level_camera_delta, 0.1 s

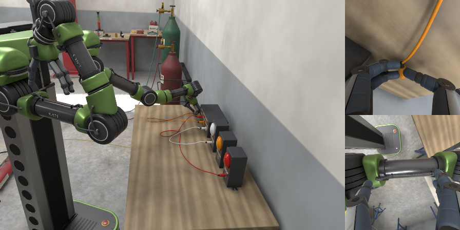R -381 304 789, 0 100 0, 95 0 -32, 126, tips 0 -75 146, 12 74 147, -12 74 147. L 197 802 1664, 29 95 12, -65 10 76, 4, tips 0 9 126, 12 -11 130, -12 -12 131. Base. Camera 1614, 2 44 90, 100 -5 0

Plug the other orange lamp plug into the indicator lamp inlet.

R500500500 L481464478497507501496t500482486i500518489m500520487 B500500500
